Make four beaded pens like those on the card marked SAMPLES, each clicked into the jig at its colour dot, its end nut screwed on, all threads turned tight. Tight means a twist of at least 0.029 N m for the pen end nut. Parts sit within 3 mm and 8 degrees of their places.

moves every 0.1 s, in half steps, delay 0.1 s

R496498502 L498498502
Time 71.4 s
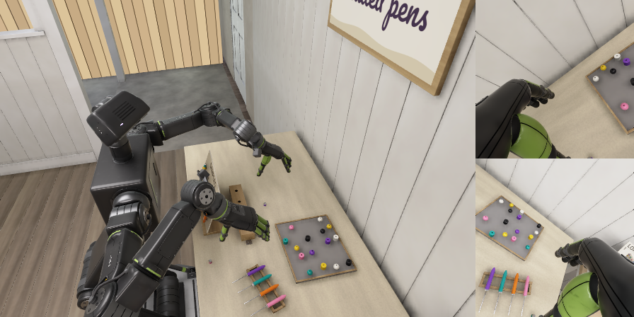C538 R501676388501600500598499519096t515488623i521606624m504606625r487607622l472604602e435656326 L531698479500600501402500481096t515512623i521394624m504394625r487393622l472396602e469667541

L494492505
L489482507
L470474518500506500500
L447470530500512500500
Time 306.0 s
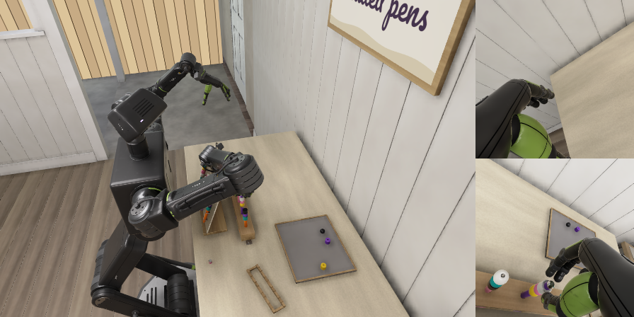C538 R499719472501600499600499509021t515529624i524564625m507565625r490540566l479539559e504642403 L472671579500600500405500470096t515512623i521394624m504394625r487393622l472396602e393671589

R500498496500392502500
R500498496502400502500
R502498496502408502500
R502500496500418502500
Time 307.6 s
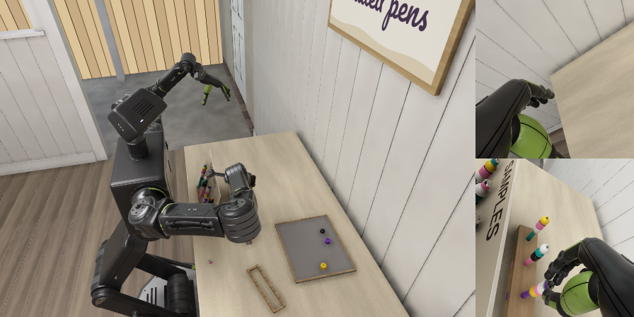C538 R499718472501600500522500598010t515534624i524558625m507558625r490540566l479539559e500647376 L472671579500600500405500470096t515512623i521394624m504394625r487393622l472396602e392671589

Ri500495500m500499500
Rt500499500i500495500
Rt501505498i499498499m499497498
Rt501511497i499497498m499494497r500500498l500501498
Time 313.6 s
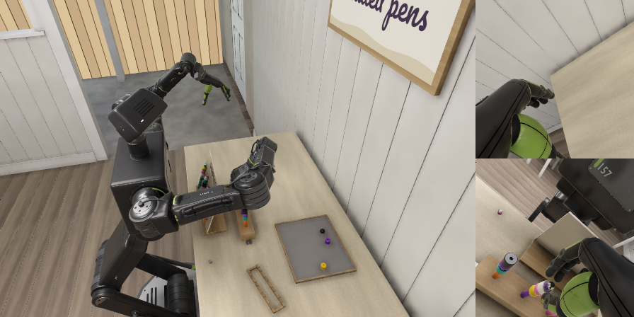C538 R500718472500600502407500464021t515528624i524564626m506565625r490540566l479539559e509657411 L472672579500600500405500470096t515512623i521394624m504394625r487393622l472396602e392671589

R498500498498396498500
R498500500500396498500e478466559
R498498498500396498500
R498496496500396498500e489484525
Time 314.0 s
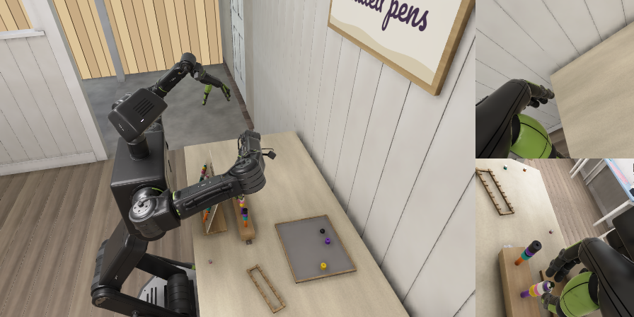C538 R500718472500600501458501409021t515528624i524564626m506565625r490540566l479539559e506654424 L472671579500600500405500470096t515512623i521394624m504394625r487393622l472396602e392671589

R496498496500398498500
R498498498500398498500e491476505
R498498498500398498500e482448500
R498498496500398500500e482444486
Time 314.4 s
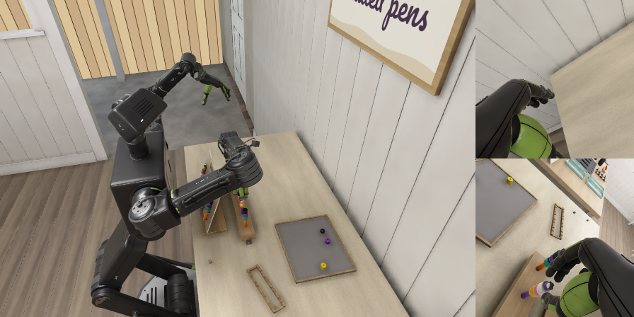C538 R499719472501600501543500410021t515528624i524564626m506565625r490540566l479539559e503647426 L472671579500600500405500470096t515512623i521394624m504394625r487393622l472396602e393671589

R498498496500398500500
R498498496500398500500
R498498496500398500500
R500498496500398500500e512502424
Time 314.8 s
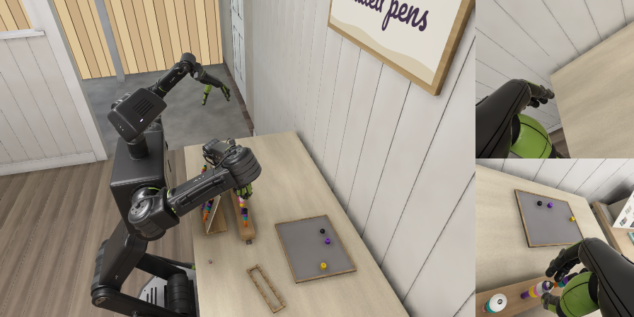C538 R499718472500600500590500456021t515528624i524564626m506565625r490540566l479539559e502642420 L471671579500600500405500470096t515512623i521394624m504394625r487393622l472396602e392671589

R500498496500398500500
R498498496500406500500
R498498496500420500500
R498498498500446500500
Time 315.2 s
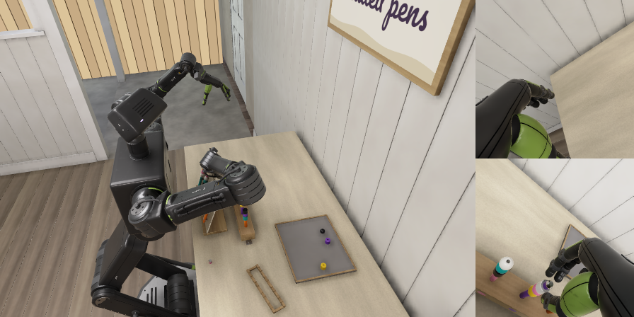C538 R499718472501600500596499528021t515528624i524564626m506565625r490540566l479539559e504642402 L472671579500600500405500470096t515512623i521394624m504394625r487393622l472396602e392671589

R500498498502476500500
hold
hold
hold
